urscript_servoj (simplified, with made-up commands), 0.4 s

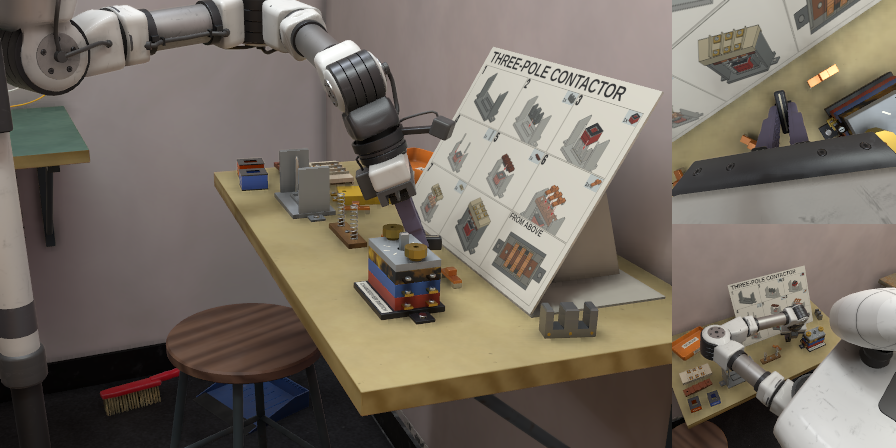R joints -6 95 97 117 110 74 -74, 574 -400 37, 29 -25 -93, -66 -75 0, 13. Torso joints 587. Base. Camera -180 -1173 424, 59 74 -32, 78 -62 0
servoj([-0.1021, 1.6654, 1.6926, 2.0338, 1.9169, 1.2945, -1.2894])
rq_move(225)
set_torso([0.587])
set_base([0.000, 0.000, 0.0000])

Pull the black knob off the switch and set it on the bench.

servoj([-0.1040, 1.6605, 1.6991, 2.0343, 1.9245, 1.2888, -1.2871])
rq_move(255)
set_base([0.000, 0.000, 0.0001])
